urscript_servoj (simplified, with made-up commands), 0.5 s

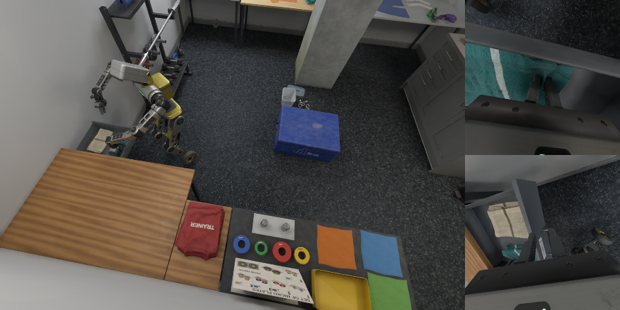R joints 49 78 -65 107 -101 56 -99, 439 -352 852, 33 19 -92, -72 -58 -38, 26. L joints 67 4 -96 44 -97 65 -11, 534 40 719, 1 -8 -100, 80 60 -4, 11. Torso joints 399. Base. Camera 424 1405 2361, -34 -34 -87, -74 68 2
right: servoj([0.8551, 1.3631, -1.1262, 1.8753, -1.7710, 0.9771, -1.7355])
right: rq_move(194)
left: servoj([1.1760, 0.0767, -1.6796, 0.7699, -1.6966, 1.1348, -0.1941])
left: rq_move(229)
set_torso([0.399])
set_base([0.000, 0.000, 0.0000])

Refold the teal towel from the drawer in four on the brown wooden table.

right: servoj([0.8555, 1.3618, -1.1261, 1.8732, -1.7701, 0.9780, -1.7367])
left: servoj([1.1755, 0.0834, -1.6896, 0.8011, -1.7086, 1.1310, -0.1627])
left: rq_move(242)
set_base([0.000, 0.000, 0.0002])
